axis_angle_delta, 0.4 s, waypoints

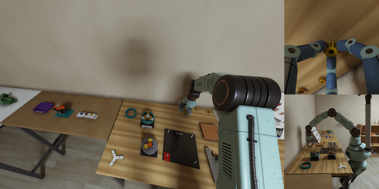R 546 -119 41, 1 0 -100, 100 8 1, 20, tips 0 -18 146, 15 9 146, -16 9 145. Base. Camera 59 210 669, 74 0 -68, 0 -100 0

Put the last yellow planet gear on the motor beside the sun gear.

position: -9.4 9.5 5.7; rotation: -0.02 0.01 1.00 12.0; gripper: 0.5; thumb: 0.0 1.2 -0.6; index: -1.5 -1.0 -0.9; middle: 1.5 -0.8 -0.7
